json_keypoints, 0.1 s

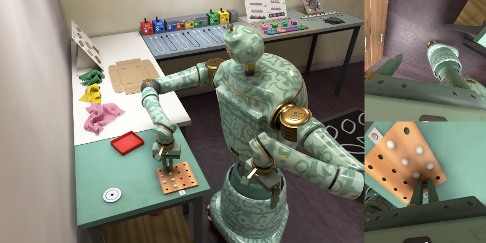R 477 -53 23, 0 -1 -100, 83 -56 1, 13. L 313 320 136, -9 0 -100, 0 -100 0, 110. Base. Camera 843 780 924, -38 -71 -59, -87 50 -4
{"right": {"points": [476.7, -52.4, 143.0, 463.3, -43.8, 22.9, 490.7, -62.3, 23.1]}, "left": {"points": [323.4, 319.9, 255.4, 313.2, 254.7, 135.9, 312.8, 384.7, 135.7]}, "base": [0.0, 0.0, 0.000]}

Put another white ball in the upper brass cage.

{"right": {"points": [476.6, -53.3, 148.5, 464.3, -45.2, 28.4, 490.0, -62.6, 28.6]}, "left": {"points": [323.4, 319.8, 255.4, 313.3, 254.6, 135.9, 312.8, 384.6, 135.8]}}
